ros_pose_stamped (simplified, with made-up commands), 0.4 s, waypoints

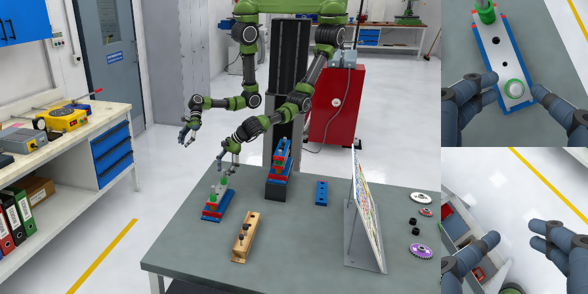R 424 -463 991, 47 -34 -82, -57 -82 1, 33, tips 0 -25 145, 12 24 147, -12 25 147. L 663 -158 1003, 46 -19 -87, -43 -90 -3, 37, tips 0 27 146, 12 -27 146, -12 -26 147. Base. Camera 1935 253 1760, -85 -29 -43, -31 95 -1
right_pose: {position: {x: 0.4236, y: -0.4629, z: 0.9912}, orientation: {x: 0.909, y: -0.286, z: 0.289, w: 0.094}}
right_gripper: {position: 0.0328}
right_thumb: {thumb_x: 0.0000, thumb_y: -0.0252, thumb_z: 0.1453}
right_index: {index_x: 0.0115, index_y: 0.0243, index_z: 0.1467}
right_middle: {middle_x: -0.0115, middle_y: 0.0250, middle_z: 0.1466}
left_pose: {position: {x: 0.6629, y: -0.1582, z: 1.0028}, orientation: {x: 0.942, y: -0.216, z: 0.254, w: 0.045}}
left_gripper: {position: 0.0367}
left_thumb: {thumb_x: 0.0000, thumb_y: 0.0274, thumb_z: 0.1456}
left_index: {index_x: 0.0115, index_y: -0.0265, index_z: 0.1465}
left_middle: {middle_x: -0.0115, middle_y: -0.0263, middle_z: 0.1467}
base: {forward: 0.0000, left: 0.0000, turn_left: 0.000}

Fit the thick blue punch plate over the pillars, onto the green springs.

right_pose: {position: {x: 0.4232, y: -0.4625, z: 0.9915}, orientation: {x: 0.910, y: -0.287, z: 0.284, w: 0.092}}
right_gripper: {position: 0.0329}
right_thumb: {thumb_x: 0.0000, thumb_y: -0.0253, thumb_z: 0.1453}
right_index: {index_x: 0.0115, index_y: 0.0245, index_z: 0.1466}
right_middle: {middle_x: -0.0115, middle_y: 0.0247, middle_z: 0.1465}
left_pose: {position: {x: 0.6735, y: -0.1298, z: 1.0393}, orientation: {x: 0.916, y: -0.321, z: 0.241, w: 0.019}}
left_gripper: {position: 0.0635}
left_thumb: {thumb_x: 0.0000, thumb_y: 0.0403, thumb_z: 0.1456}
left_index: {index_x: 0.0115, index_y: -0.0393, index_z: 0.1465}
left_middle: {middle_x: -0.0115, middle_y: -0.0391, middle_z: 0.1467}
